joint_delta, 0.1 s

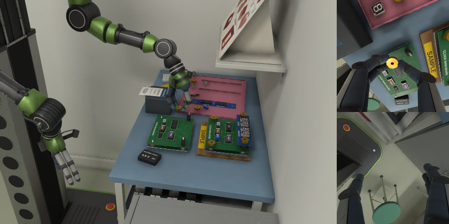R joints 1 -37 91 20 -71 31, 147 -205 783, 26 -13 -96, 70 -65 28, 126, tips 0 -75 146, 12 74 147, -12 74 147. L joints -9 -4 85 19 -45 149, 481 133 879, 0 1 -100, 86 -51 -1, 17, tips 0 18 145, 12 -16 147, -12 -15 146. Torso joints 827. Base. Camera 601 -959 1503, -13 85 -51, 99 16 2

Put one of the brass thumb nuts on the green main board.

R501500500500500499500i500500500m500500500 L386490498493521524485t500490497i500509497m500508497 B500500500
